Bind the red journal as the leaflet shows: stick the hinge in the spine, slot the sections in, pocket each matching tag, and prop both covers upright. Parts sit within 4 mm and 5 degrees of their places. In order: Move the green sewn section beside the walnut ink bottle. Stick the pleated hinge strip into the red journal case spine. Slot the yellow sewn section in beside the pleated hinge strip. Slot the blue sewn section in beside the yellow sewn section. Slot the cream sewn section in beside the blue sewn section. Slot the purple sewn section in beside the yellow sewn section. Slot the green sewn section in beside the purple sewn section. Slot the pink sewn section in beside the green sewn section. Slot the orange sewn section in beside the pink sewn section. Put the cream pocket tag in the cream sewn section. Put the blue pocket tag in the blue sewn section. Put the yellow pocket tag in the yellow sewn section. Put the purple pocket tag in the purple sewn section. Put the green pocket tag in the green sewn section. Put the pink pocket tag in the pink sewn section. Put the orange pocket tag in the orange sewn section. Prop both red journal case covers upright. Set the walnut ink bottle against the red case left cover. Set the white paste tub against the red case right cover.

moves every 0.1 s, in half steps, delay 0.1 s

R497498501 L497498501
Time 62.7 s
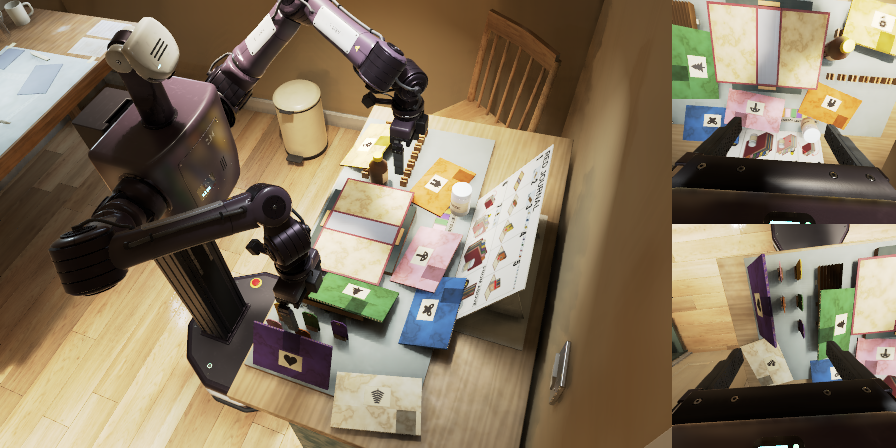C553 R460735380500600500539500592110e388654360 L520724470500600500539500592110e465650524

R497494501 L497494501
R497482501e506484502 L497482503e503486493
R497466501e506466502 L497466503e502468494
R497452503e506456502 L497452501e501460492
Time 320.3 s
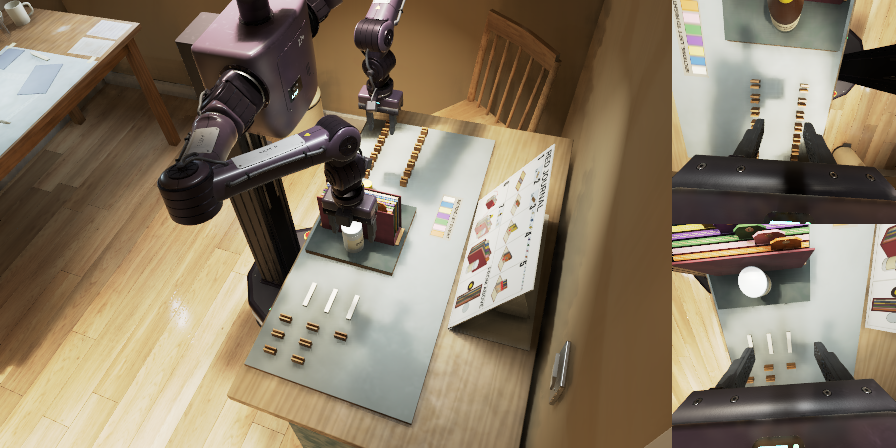C553 R485740425500600500593500462078e419660397 L507751523500600500407500538051e533651585

hold
hold
hold
hold
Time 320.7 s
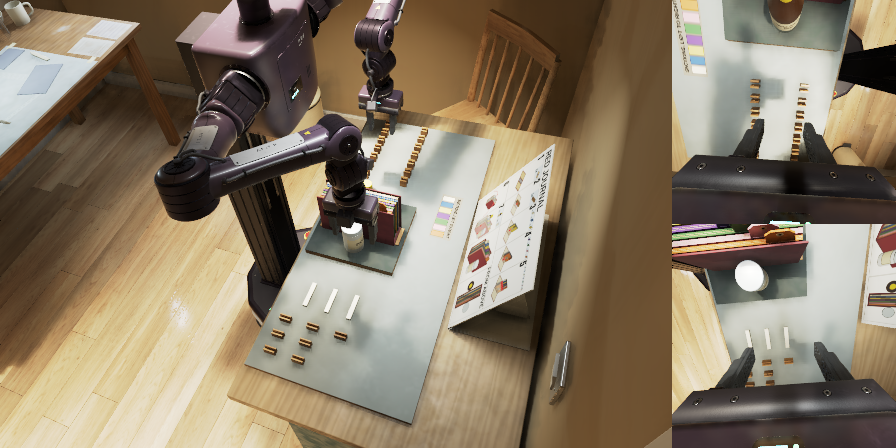C553 R486739423500600500593500462078e418659397 L507751523500600500407500538051e533651585

hold
hold
hold
hold
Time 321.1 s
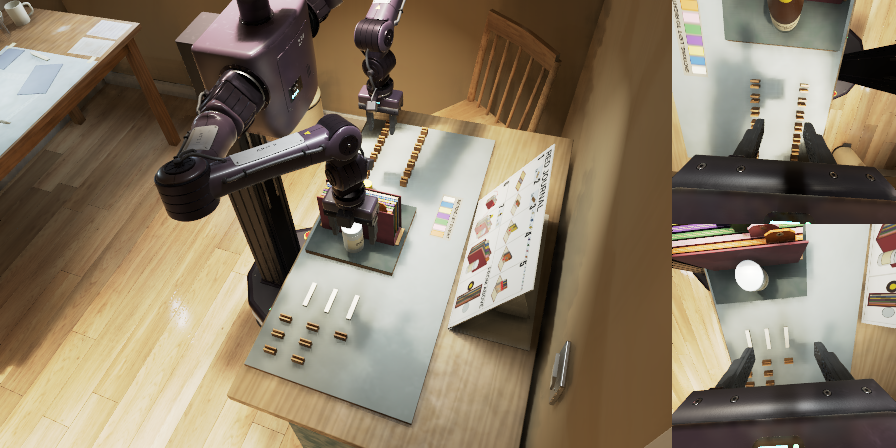C553 R486739423500600499593500462078e418659397 L507751523500600500407500538051e533651585

hold
hold
hold
hold
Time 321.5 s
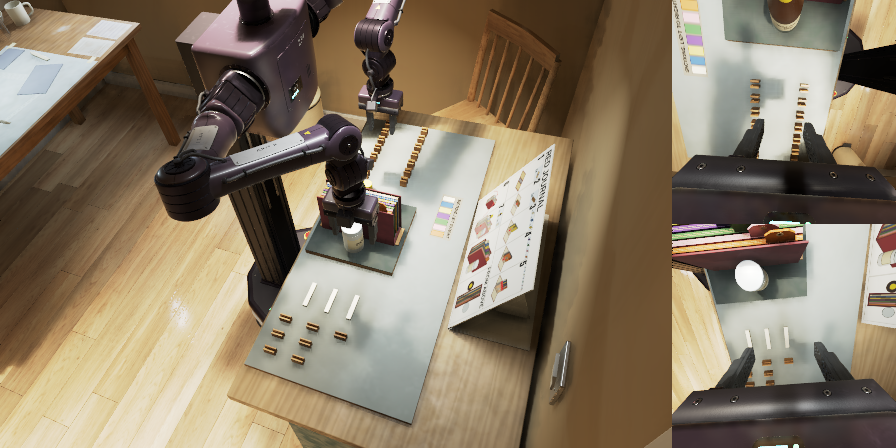C553 R486739424500600499593500462078e419659397 L507751523500600500407500538051e533651585

done
